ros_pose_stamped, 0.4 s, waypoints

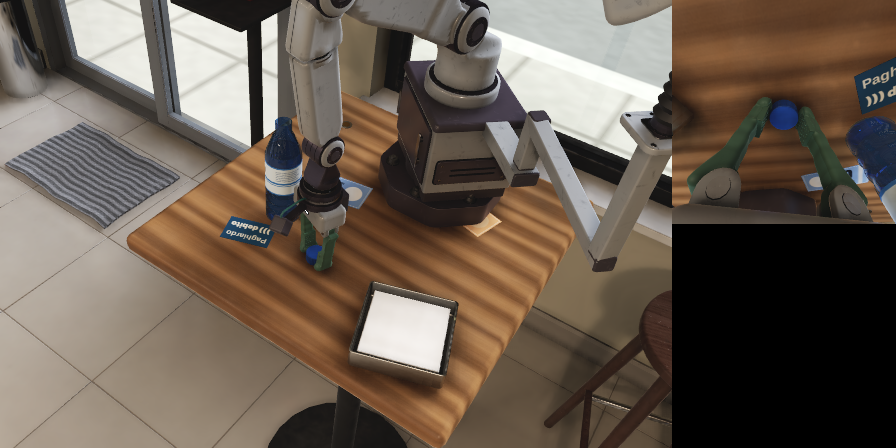R 262 162 18, 1 0 -100, 37 -93 0, 31. Camera 401 887 795, -16 -70 -69, -98 17 6
pose: {position: {x: 0.2621, y: 0.1619, z: 0.0180}, orientation: {x: -0.982, y: -0.190, z: -0.004, w: 0.000}}
gripper: {position: 0.0314}

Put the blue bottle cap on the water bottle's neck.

pose: {position: {x: 0.2638, y: 0.1570, z: 0.1706}, orientation: {x: -0.977, y: -0.212, z: -0.002, w: 0.001}}
gripper: {position: 0.0005}
